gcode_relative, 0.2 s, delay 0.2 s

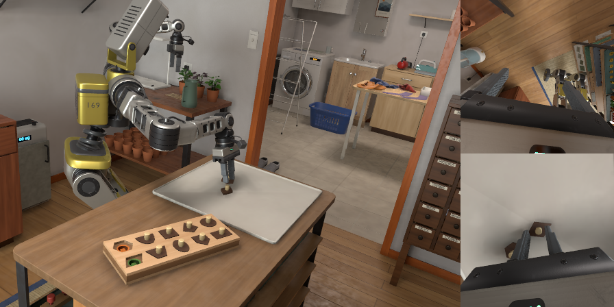R 373 -411 64, 15 -21 -96, -81 -58 0, 30. L 377 437 289, 0 0 -100, 0 -100 0, 110. Base. Camera -205 -1641 690, 39 84 -36, 92 -37 13

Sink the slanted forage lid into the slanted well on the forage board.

T1 G91 G1 X0.0 Y0.0 Z-8.2
